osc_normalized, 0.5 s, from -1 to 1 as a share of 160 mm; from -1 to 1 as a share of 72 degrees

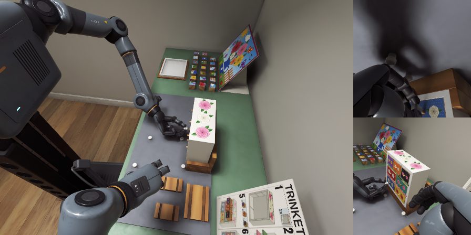R 454 -178 239, -20 37 -91, 88 48 1, 74, tips 17 1 124, 28 92 125, 6 92 125, -13 40 66. L 566 104 86, 96 -25 10, 4 50 87, 5, tips 17 -36 123, 25 -60 124, 6 -55 124, -14 -43 56. Base. Camera 547 -357 719, -1 64 -77, 100 4 2

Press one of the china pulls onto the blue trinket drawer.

[0.000, 0.000, 0.000, 0.000, 0.000, 0.000, -0.54, 0.000, 0.000, 0.000, 0.000, 0.000, 0.000, 0.000, 0.000, 0.000, 0.000, 0.000, 0.000, 0.021, 0.003, 0.003, 0.006, 0.044, -0.015, 1.00, 0.000, 0.000, 0.000, 0.000, 0.000, 0.000, 0.000, 0.000, 0.000, 0.000, 0.000, 0.000, 0.000, 0.000, 0.000]
